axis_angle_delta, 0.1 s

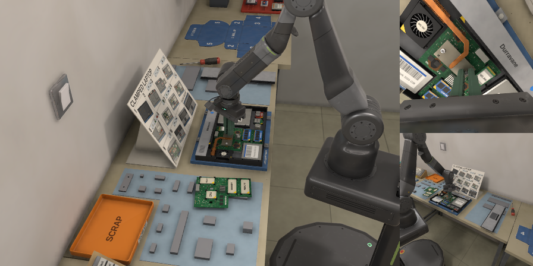R 479 54 844, 0 0 -100, 95 -32 0, 7. Base. Camera -28 1139 1744, 40 -69 -60, -87 -48 -2

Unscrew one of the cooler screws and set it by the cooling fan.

position: 0.0 0.1 0.0; rotation: 0.00 0.00 1.00 28.3; gripper: 0.0
base: 0.0 0.0 0.0
